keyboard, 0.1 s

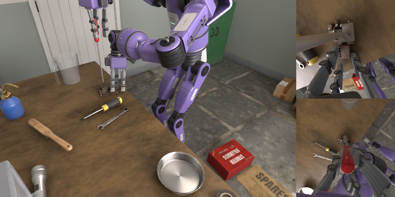R -218 297 874, -1 100 1, 56 0 83, 19. L -160 585 881, -6 97 -23, -28 21 94, 30. Camera 612, 0 60 80, 100 0 0

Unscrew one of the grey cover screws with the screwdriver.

R> d1 f1 w3 q10 x19 L> x6
